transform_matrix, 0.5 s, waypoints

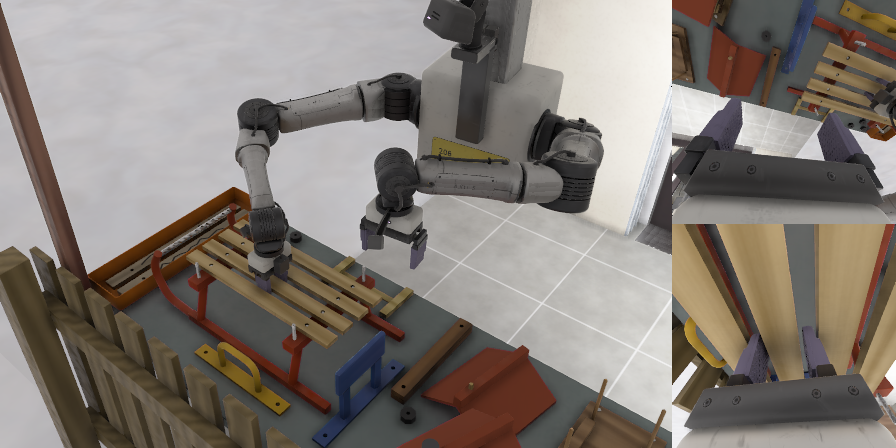R 566 -276 162, 0 0 -100, -99 13 0, 44. L 599 63 436, 0 0 -100, 0 -100 0, 94. Base. Camera 1506 543 1298, -65 -44 -62, -55 84 -2
right matrix: -0.130 -0.991 -0.001 0.566 -0.991 0.130 -0.002 -0.276 0.002 0.001 -1.000 0.162; gripper: 0.044
left matrix: 1.000 0.001 0.000 0.599 0.001 -1.000 -0.001 0.063 0.000 0.001 -1.000 0.436; gripper: 0.094
base: 0.000 0.000 0.000

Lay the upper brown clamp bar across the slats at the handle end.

right matrix: -0.130 -0.991 -0.001 0.566 -0.991 0.130 -0.002 -0.276 0.002 0.001 -1.000 0.200
